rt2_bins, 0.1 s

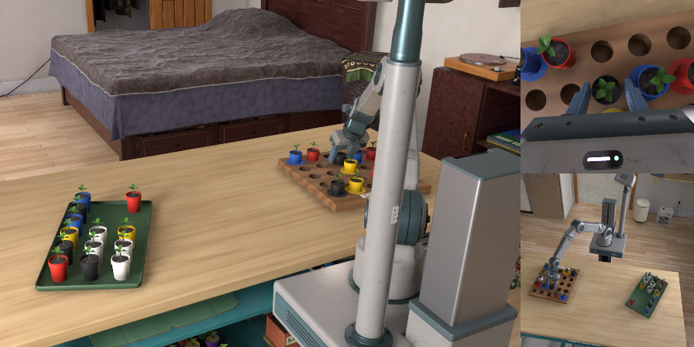R 706 -323 49, 49 -5 -87, -12 -99 -1, 52. Base. Camera -780 771 779, 81 -44 -40, -46 -89 3

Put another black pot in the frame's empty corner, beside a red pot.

0 128 128 142 128 128 128 134 128 128 128
